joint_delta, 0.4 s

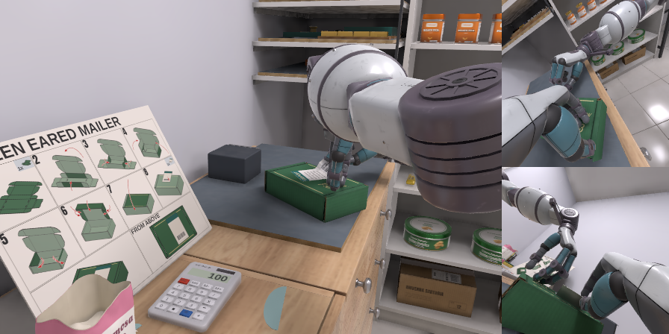R joints 24 34 -16 100 138 -23 -102, 716 -169 102, 67 57 -47, 35 31 88, 0, tips 20 49 151, 25 68 154, 9 55 82. L joints 83 29 -75 95 77 -69 -22, 669 -31 98, -2 20 -98, -13 97 20, 37, tips 22 -29 153, 30 -86 154, 6 -87 154. Torso joints 512. Base. Camera 466 859 422, 40 -86 -31, -90 -43 1

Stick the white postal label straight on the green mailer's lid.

R509504490510492520513500t502502500i501497499m500500499 L500498497499497498501504t500500500i500491501m501500501 B500500500
